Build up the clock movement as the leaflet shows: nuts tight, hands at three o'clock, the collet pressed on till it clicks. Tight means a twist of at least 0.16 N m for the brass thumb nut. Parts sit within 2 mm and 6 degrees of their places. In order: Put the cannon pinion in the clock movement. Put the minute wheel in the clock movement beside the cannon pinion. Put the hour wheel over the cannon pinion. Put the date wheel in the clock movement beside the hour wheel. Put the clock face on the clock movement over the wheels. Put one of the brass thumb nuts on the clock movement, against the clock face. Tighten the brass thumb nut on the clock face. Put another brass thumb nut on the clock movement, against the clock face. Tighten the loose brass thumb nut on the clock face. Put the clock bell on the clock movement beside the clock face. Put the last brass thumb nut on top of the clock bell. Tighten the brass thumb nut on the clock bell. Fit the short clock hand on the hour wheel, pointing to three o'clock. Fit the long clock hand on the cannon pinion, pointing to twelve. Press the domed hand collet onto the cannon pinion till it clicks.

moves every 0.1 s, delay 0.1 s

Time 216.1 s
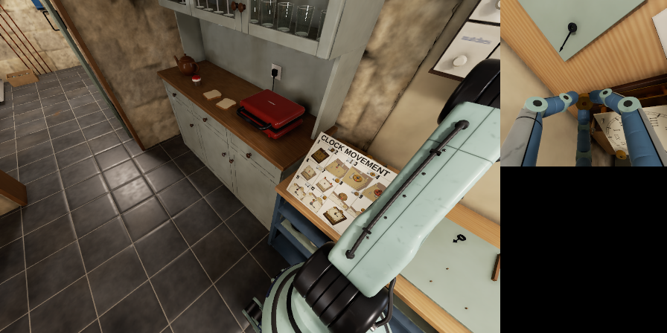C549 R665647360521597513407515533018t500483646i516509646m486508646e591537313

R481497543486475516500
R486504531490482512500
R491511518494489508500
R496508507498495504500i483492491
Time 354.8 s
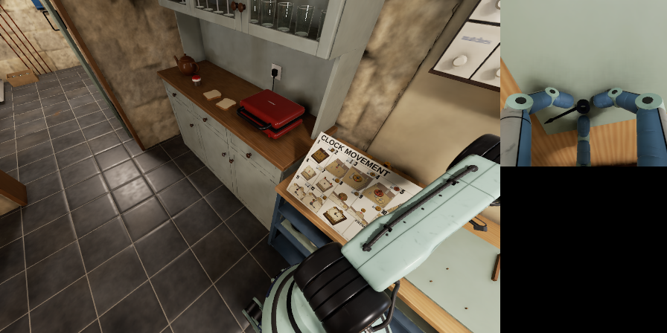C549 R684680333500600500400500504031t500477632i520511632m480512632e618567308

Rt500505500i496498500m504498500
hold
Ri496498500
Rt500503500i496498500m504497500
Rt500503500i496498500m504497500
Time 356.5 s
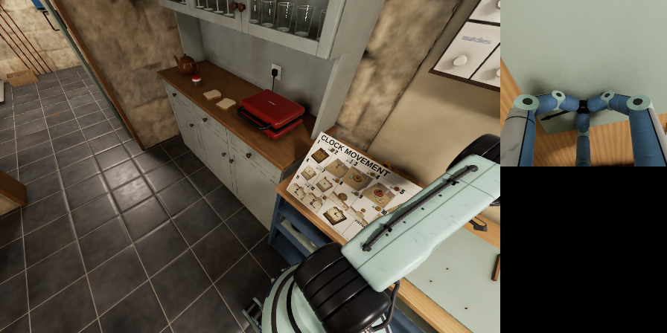C549 R684679333500600500400500504013t500485631i512507631m488506632e617566308

R500479500
R500478500
R500486500
R500495500
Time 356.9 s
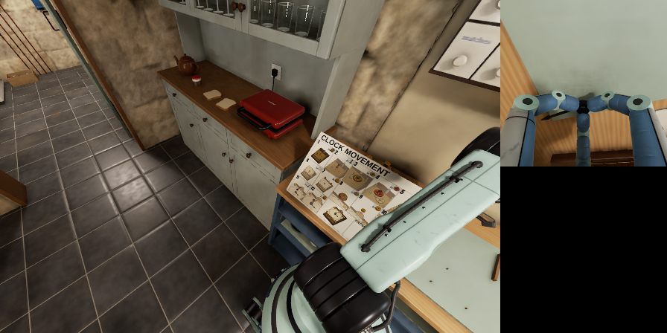C549 R684670334500600500400500504013t500485631i512507631m488506632e616561307

hold
hold
R492492506503502496500
R484483514506503492500
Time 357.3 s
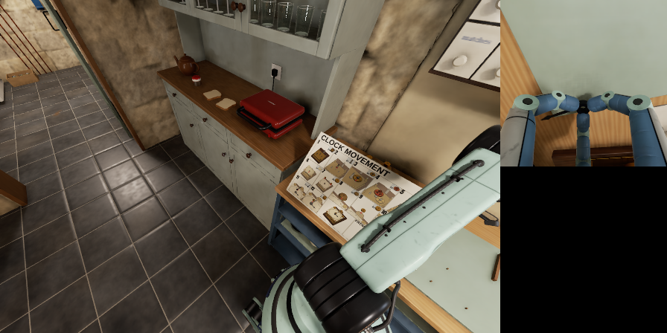C549 R684670334501600500400501505013t500485631i512507631m488506632e613558307

R476477520507504489500
R471474524509505488500
R469474527509506490500
R468476529508506492500
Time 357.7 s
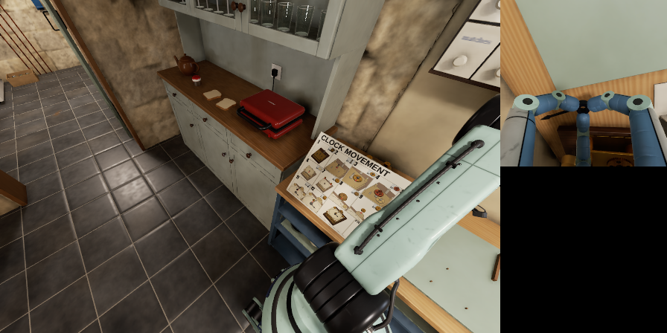C549 R673659344518598512402516513013t500485631i512507631m488506632e599541309

R466480531508506495500
R465484532506506498500
R466488533503506503500
R466490535501506506500
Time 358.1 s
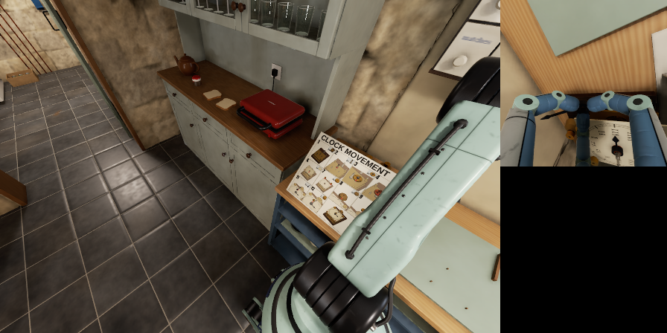C549 R658651358525595520405520524013t500485631i512507631m488506632e586533312

R467492534497506509500
R468493533494506511500
R471494529491506512500
R474496526490505512500i494495496m508497495
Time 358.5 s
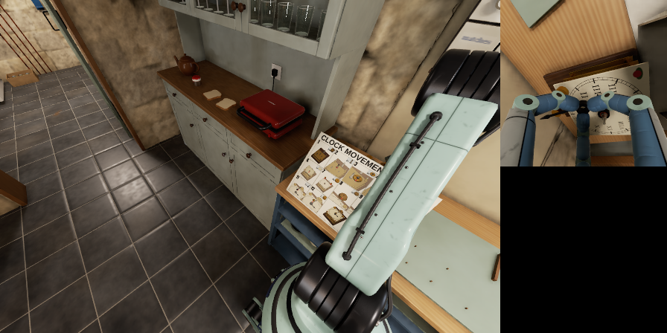C549 R643647372514598512406509532013t500485631i512507631m488506632e581536320

R483505519492503510500
R490512512495502506500
R495509505498501503500
hold
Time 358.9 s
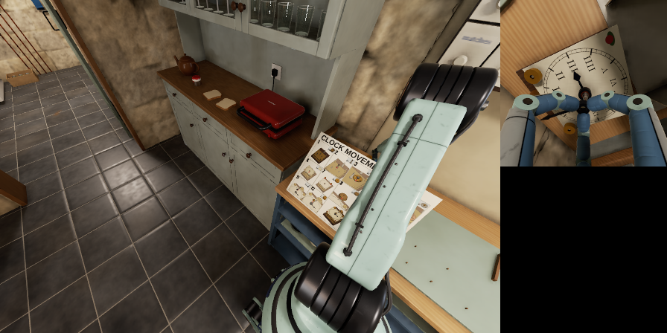C549 R636650379502600501407502536013t500485631i513507632m488507632e582542325

hold
hold
R501504501
R501508501499499500500
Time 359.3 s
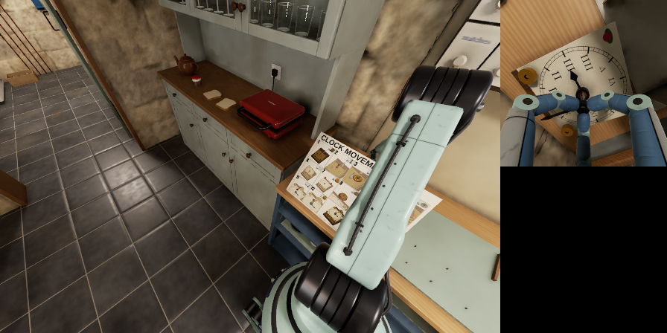C549 R636650379502600501407501536013t500485631i513507632m488507632e583543326

R500508500
R500507500
hold
Rm507495495
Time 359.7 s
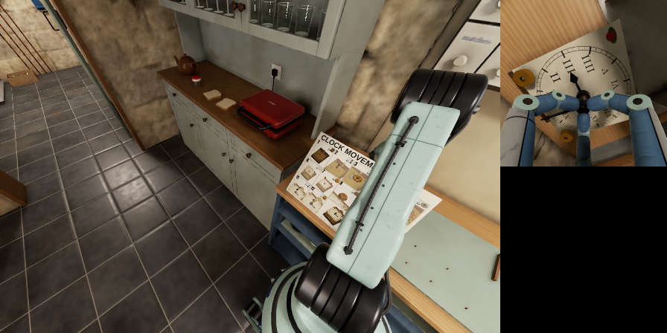C549 R636653379502600500406501535013t500485631i513507632m488507632e583544327

R500500500
hold
hold
R500502500500499500500
